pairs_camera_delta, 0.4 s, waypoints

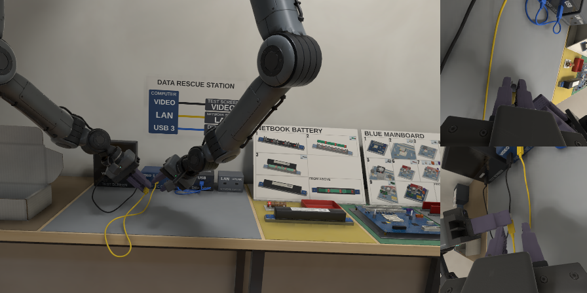R -185 113 974, -68 39 63, 67 68 30, 27. L -242 127 1012, 60 68 43, 78 -61 -14, 11. Base. Camera 411, 5 -98 -19

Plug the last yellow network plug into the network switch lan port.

R: position x=+0 y=+0 z=+1 | L: position x=+13 y=-5 z=+7 rotation rx=+2.6 ry=+6.0 rz=-1.6 grip=-11 | base forward=+0 left=+0 turn_left=+0.0
